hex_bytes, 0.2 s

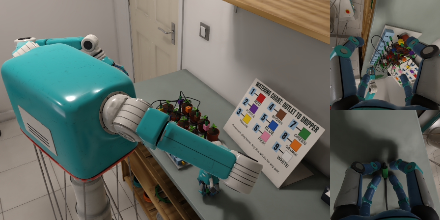R 169 986 809, 1 100 1, -71 0 71, 27, tips 0 -20 123, 20 0 124, 0 21 124, -20 0 124. L -236 765 1292, 52 84 -16, 1 18 98, 99, tips 0 56 123, 56 0 123, 0 -56 123, -56 0 124. Base. Camera 1003, 0 59 81, 100 0 0

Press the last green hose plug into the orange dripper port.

800800800800800800C858008008008008008008007FF7F18028007F080080080080080080035F800800800800800800800800800800800800800800800
